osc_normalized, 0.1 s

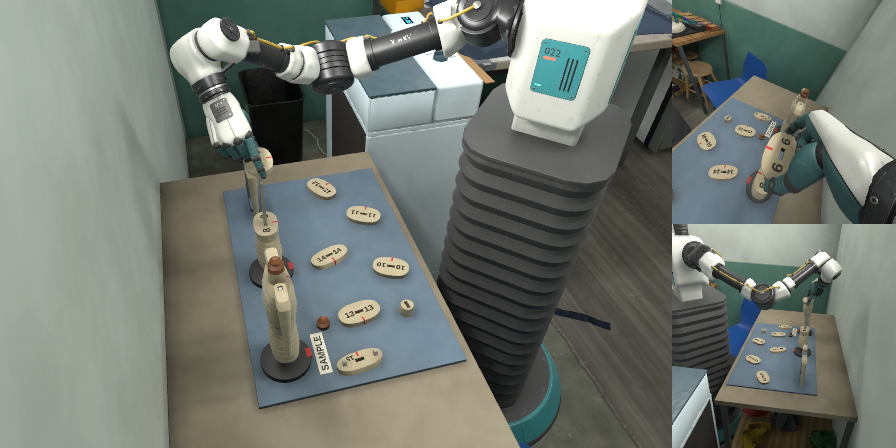R 435 -459 341, -24 25 -94, 70 72 1, 52, tips 15 1 125, 15 92 126, 6 45 63, -10 43 56, -22 42 51. Base. Camera 1115 115 979, -63 -37 -68, -50 86 0

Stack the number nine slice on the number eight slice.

[-0.001, -0.001, -0.017, 0.000, 0.000, 0.000, 0.23, 0.000, 0.000, 0.000, 0.000, 0.000, 0.000, 0.000, 0.000, 0.000, 0.000, 0.000, 0.000, 0.000, 0.000, 0.000, 0.000, 0.000, 0.000]
